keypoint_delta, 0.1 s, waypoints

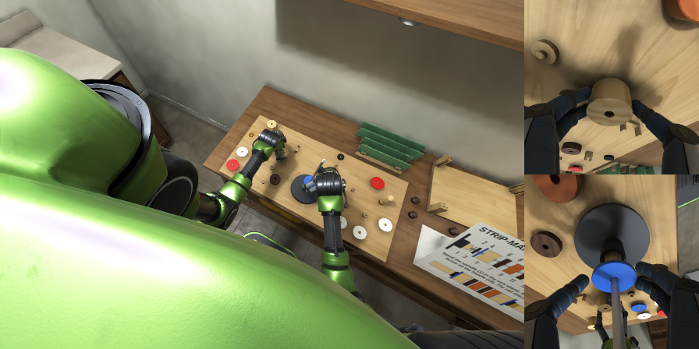R 221 789 313, -20 95 24, -76 0 -65, 60, tips 0 -38 146, 12 38 147, -12 39 147. L 107 868 504, 32 95 -3, 8 0 100, 47, tips 0 31 145, 12 -33 146, -12 -32 147. Base. Camera 911, 0 92 40, 100 0 0

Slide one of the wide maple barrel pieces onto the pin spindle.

R531499468505499506494499496t500495500i500503500m500503500 L503455492501498486503499514t500492499i500508499m500507499 B500500500
